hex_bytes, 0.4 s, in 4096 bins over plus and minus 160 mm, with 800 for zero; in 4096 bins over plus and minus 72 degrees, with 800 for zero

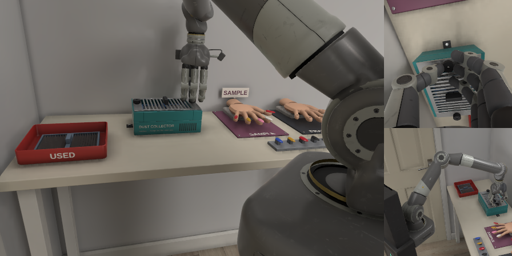R 15 236 907, -1 100 0, 5 0 -100, 18, tips 0 -20 175, 30 14 176, 0 21 178, -30 13 176. Base. Camera 347, 2 37 93, 100 -6 0

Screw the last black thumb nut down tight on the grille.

7FD7FB803808802916FA88007F3804800800800800800800800800800800800800
